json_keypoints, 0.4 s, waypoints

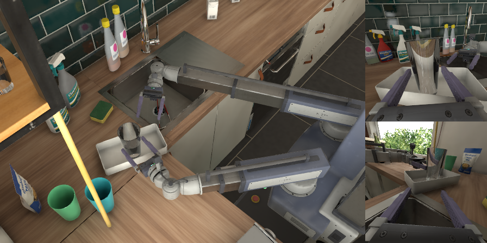R 672 371 945, -55 81 -17, 83 56 0, 80. L 588 529 978, 98 -17 -4, -17 -99 0, 80. Camera -32 934 2077, 40 -45 -80, -74 -67 0
{"right": {"points": [738.6, 273.3, 966.0, 630.8, 343.0, 945.0, 713.5, 399.2, 945.4]}, "left": {"points": [469.9, 549.2, 982.0, 579.6, 479.6, 977.8, 596.5, 578.1, 977.6]}}

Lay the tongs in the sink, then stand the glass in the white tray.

{"right": {"points": [738.6, 273.4, 965.8, 630.9, 343.0, 944.8, 713.6, 399.3, 945.2]}, "left": {"points": [410.8, 559.4, 982.2, 520.5, 489.7, 977.8, 537.5, 588.3, 977.7]}}
